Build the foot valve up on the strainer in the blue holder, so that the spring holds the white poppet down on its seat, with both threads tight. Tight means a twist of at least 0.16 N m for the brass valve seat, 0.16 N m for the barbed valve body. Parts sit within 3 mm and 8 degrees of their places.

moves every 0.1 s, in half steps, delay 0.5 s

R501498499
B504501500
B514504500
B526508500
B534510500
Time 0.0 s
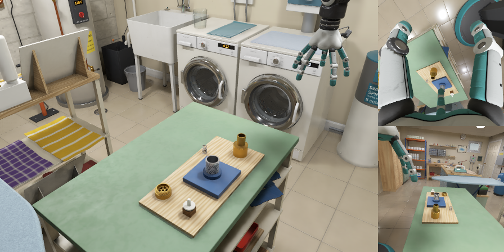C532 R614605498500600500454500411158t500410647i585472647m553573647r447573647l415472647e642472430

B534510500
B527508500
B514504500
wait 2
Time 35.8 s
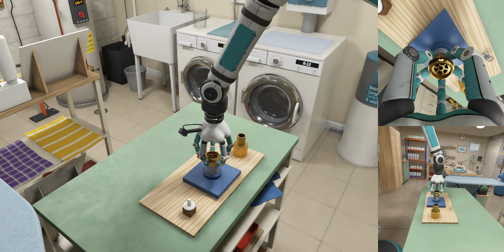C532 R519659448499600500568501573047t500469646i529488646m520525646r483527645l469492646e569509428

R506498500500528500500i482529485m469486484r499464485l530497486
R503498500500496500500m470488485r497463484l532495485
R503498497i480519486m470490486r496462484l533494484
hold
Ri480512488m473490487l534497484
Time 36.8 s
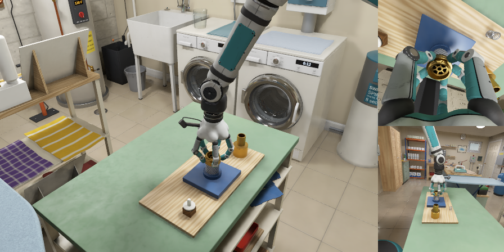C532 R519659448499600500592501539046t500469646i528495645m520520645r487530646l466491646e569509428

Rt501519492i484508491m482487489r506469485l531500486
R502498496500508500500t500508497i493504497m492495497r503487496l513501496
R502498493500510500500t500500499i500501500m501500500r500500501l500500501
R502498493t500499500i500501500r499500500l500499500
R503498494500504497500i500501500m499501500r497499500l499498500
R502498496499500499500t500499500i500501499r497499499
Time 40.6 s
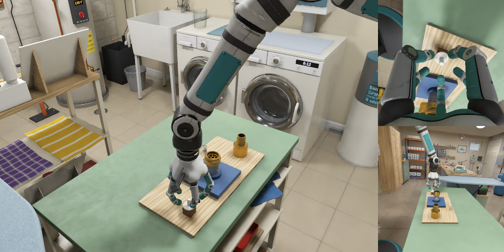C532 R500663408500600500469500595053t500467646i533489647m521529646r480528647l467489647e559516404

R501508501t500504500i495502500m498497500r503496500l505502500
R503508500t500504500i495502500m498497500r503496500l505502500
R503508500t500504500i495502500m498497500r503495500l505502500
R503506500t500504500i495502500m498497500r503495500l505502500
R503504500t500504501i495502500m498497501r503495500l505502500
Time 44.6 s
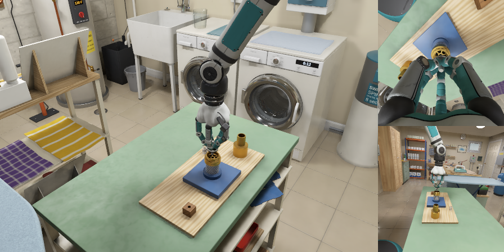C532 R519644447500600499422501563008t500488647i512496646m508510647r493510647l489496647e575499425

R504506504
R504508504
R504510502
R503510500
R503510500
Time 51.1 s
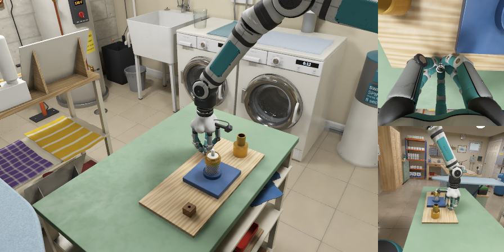C532 R514674483500600500400500498016t500483647i514495648m509512648r491513648l484495648e568533447

R501478499500478500500t500506497
R503460497500472500500r504493496
R503440492500468500500m494493495
R505424479500464500500m494493496
R507416463500462500500
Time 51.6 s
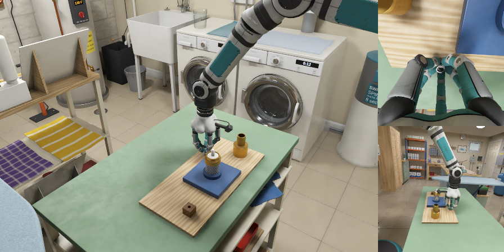C532 R514674483500600500400500496013t500485647i514496646m508511648r492512648l485495647e568533447

R509418448500460500500
R510424435500458500500
R512434428500458500500t500507496i493501496m493492494r505492495l509504495
R514444421499458499500t500508496i492501496m492491494r505491495l510504495
R514456418499458499500
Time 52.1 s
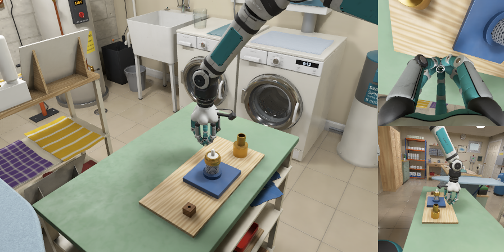C532 R515664482500600500404500473013t500484647i514495646m508511648r492512648l485495648e571522444

R512468423499460499500m493491494
R512486434499464499500
R510502449500466500500
R506510472499470501500
R505512490497474500500
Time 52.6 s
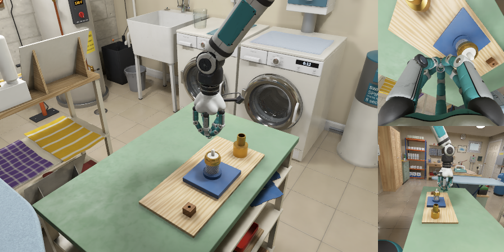C532 R517643463500600500424500435013t500484647i514495646m508511648r492512648l485495648e576502432

hold
R501502501500496500500
hold
hold
hold
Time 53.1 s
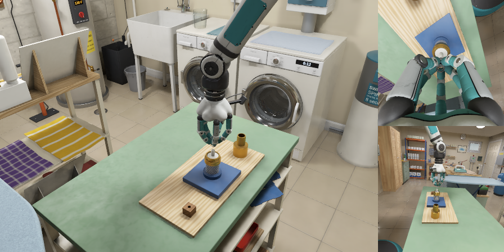C532 R520640448500600501448501415013t500484647i514495646m508511648r492512648l485495648e577496424

R503500500
R501506499
R501508499
R503508500
R503510500
R503510500
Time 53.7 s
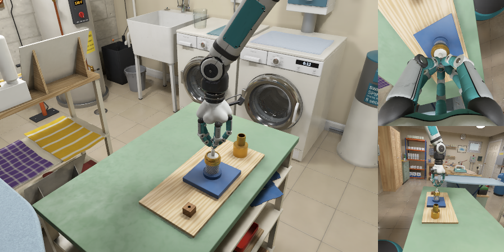C532 R520641447500600500456500410013t500484647i514495646m508511648r492512648l485495648e576497424

R501510501
R503510503
R504508502
R503508500
R503510500
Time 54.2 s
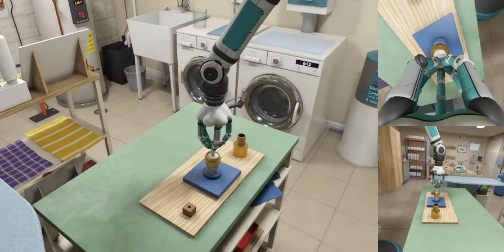C532 R520644447500600500456500410013t500484647i514495646m508511648r492512648l485495648e575498425

R503510500
R503510500
R503510500
R503506500
R503498500
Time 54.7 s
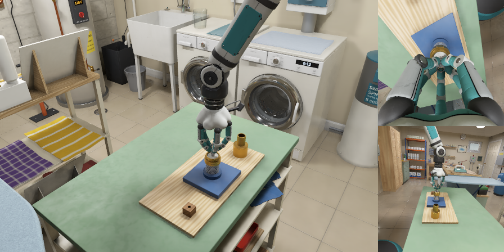C532 R520647447500600500456500410013t500484647i514495646m508511648r492512648l485495648e573500425

hold
hold
hold
hold
hold
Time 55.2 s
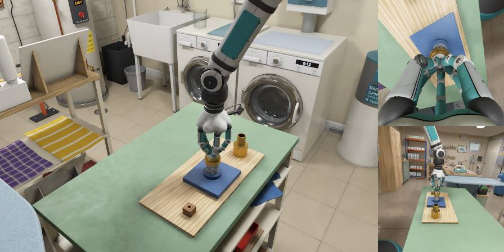C532 R520650447500600500456500410013t500484647i514495646m508511648r492512647l485495648e572502426

Ri493500497m493493495r504492496
Rt500504499i497500499m497496498r502496498l505502498
R503498503500498500500t500499500i500501500m500499500r501500500l500500501
Ri501500500m501500500r500501500l499500500
R503498500500498500500m500501499
R503498500500498500500t500499499i501500499m500501499r499501499l499500499
R503496500500496500500i501499499m501501499r499501499l498500499
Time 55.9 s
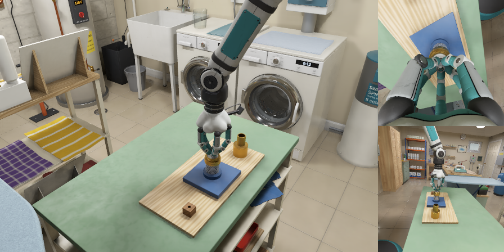C532 R520649447500600500456500410013t500484647i514495647m508511648r492512648l485495648e572502426

R503492500500494500500t500495499i505498499m503505499r496505499l495498499
R503486500500492500500t500493499i508497500m506508499r494507499l493498499
R504476504499488501500t500491500i511497501m507510500r493508500l491497500
R508468509500486503500t500490500i511497501m507510500r493509500l490497500
R519470520501486501500t500489500i511497500m506509500r494509500l490497500
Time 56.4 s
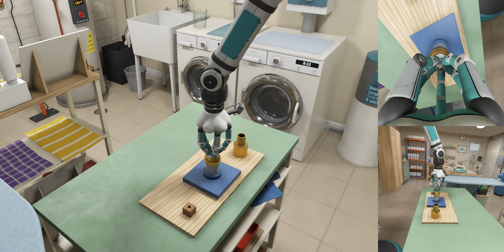C532 R520649447500600500458500409017t500482647i516495646m509512648r491513648l483494648e572502426

R529478533500486500500t500489500i511496500m506509500r494509500l489497500
R541488546499486499500t500489500i512496500m507509500r493509500l489497500
R547494555500484500500t500489500i512496500m507510500r493509500l489497500
R552500558500482500500t500489500i512496500m507510500r493510500l489496500
R553504560500482500500t500489500i511496500m507510500r493510500l489496500
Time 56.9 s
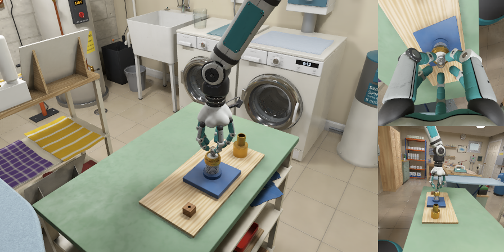C532 R521644448499600500467500405042t500471646i528491647m517523647r483523647l473491647e575499425

R552508561500484500500t500492500i508497500m506508500r494508500l491497500
R552512558501484499500i504499500
R549516555501482499500
R545520551500482500500
R538524544501484501500
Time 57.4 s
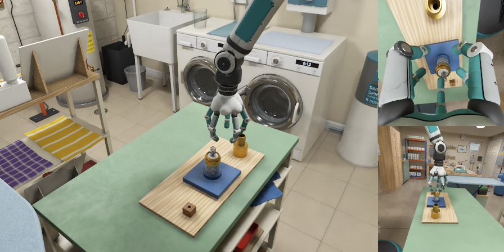C532 R532642462500600500482500402076t500453646i545485647m527537647r473537647l457486647e581495432

R532526533501486501500
R522528520501486499500
R511526512501488499500
R504520504500488500500
R503510500500490500500
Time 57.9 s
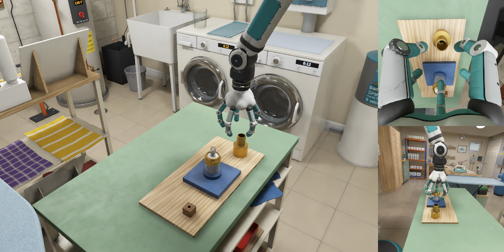C532 R543646476500600499497499400090t500447646i550484647m531543647r469543647l450484647e586497442

R503504500
R501500499
hold
hold
R503504500t500502500i498500500m499499500r501499500l502501500
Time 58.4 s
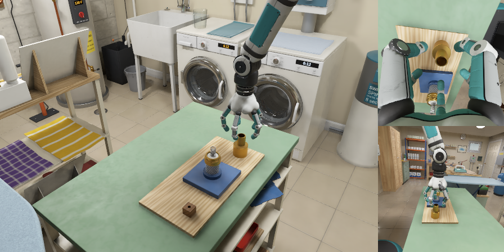C532 R548654482500600500511500401090t500447646i550484647m531543647r469543647l450484647e586502448

R503510500t500505500i495501500m497496500r503496500l505502500
R501520499
R501528499t500505500i495502500m497496500r503496500l505502500
R503536497t500505500i495502500m497496500r503496500l505502500
R504540499t500505500i495502500m497496500r503496500l505502500
R504542499t500505500i495502500m497496500r503496500l505502500
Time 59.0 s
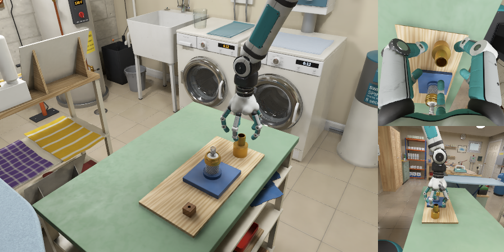C532 R548655482500600500512500401090t500447646i550484647m531543647r469543647l450484647e585503448

R501540499t500505500i495502500m497495500r503496500l506501500
R501536499t500505500i495502500m497495500r503496500l506501500
R501530499t500505500i495502500m497496500r503496500l506502500
R503520500t500505500i495501500m496496500r503496500l505502500
R503510500t500505500i495501500m496496500r503496500l505502500
